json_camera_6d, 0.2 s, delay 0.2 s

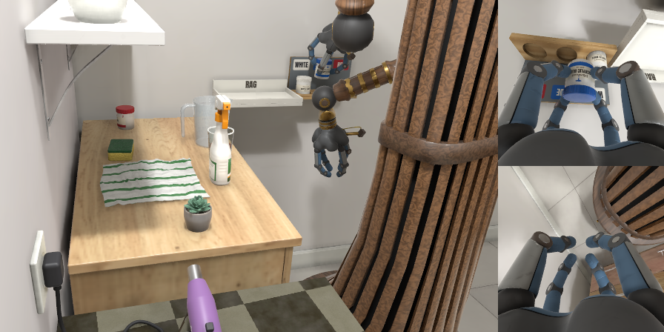R 309 13 1615, 21 84 50, -85 41 -32, 33, tips 0 -27 179, 26 0 179, 0 26 179, -26 0 179. L 284 -385 1710, -24 57 79, -42 67 -61, 56, tips 0 36 178, 38 0 178, 0 -39 178, -34 1 177. Base. Camera 1319, 6 -92 -39
{"right": {"position": [0.309, 0.013, 1.615], "rotation": [0.478, 0.356, -0.803, -0.852, 0.411, -0.325], "gripper": 0.033, "thumb": [0.000, -0.027, 0.179], "index": [0.026, 0.000, 0.179], "middle": [0.000, 0.026, 0.179], "ring": [-0.026, 0.000, 0.179]}, "left": {"position": [0.284, -0.385, 1.710], "rotation": [0.874, 0.480, -0.076, -0.421, 0.669, -0.612], "gripper": 0.056, "thumb": [0.000, 0.036, 0.178], "index": [0.038, 0.000, 0.178], "middle": [0.000, -0.039, 0.178], "ring": [-0.034, 0.001, 0.177]}, "base": [0.000, 0.000, 0.000]}

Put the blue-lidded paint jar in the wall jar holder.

{"right": {"position": [0.309, 0.013, 1.615], "rotation": [0.478, 0.356, -0.803, -0.852, 0.412, -0.324], "gripper": 0.033, "thumb": [0.000, -0.027, 0.178], "index": [0.026, 0.000, 0.179], "middle": [0.000, 0.027, 0.179], "ring": [-0.027, 0.000, 0.179]}, "left": {"position": [0.316, -0.377, 1.736], "rotation": [0.838, 0.514, -0.184, -0.517, 0.637, -0.571], "gripper": 0.041, "thumb": [0.001, 0.023, 0.172], "index": [0.017, 0.000, 0.169], "middle": [0.000, -0.019, 0.170], "ring": [-0.020, -0.001, 0.172]}, "base": [0.000, 0.000, 0.000]}
